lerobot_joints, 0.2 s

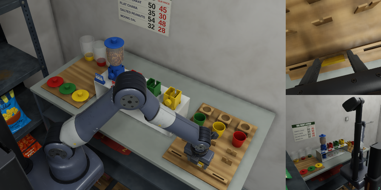R joints 55 50 77 14 47 -65, 398 -417 46, 21 1 -98, 2 -100 0, 65. Torso joints 541. Base. Camera -264 -594 1053, 59 42 -69, 58 -81 1
{"j1.pos": 55.0, "j2.pos": 50.2, "j3.pos": 77.1, "j4.pos": 13.6, "j5.pos": 47.0, "j6.pos": -64.8, "grip.pos": 59, "t1.pos": 541.1, "forward.pos": 0.0, "left.pos": 0.0, "turn_left.pos": 0.0}

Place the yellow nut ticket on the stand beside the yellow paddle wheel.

{"j1.pos": 55.0, "j2.pos": 50.1, "j3.pos": 77.1, "j4.pos": 13.6, "j5.pos": 47.1, "j6.pos": -64.7, "grip.pos": 40, "t1.pos": 541.1, "forward.pos": 0.0, "left.pos": -0.1, "turn_left.pos": 0.0}
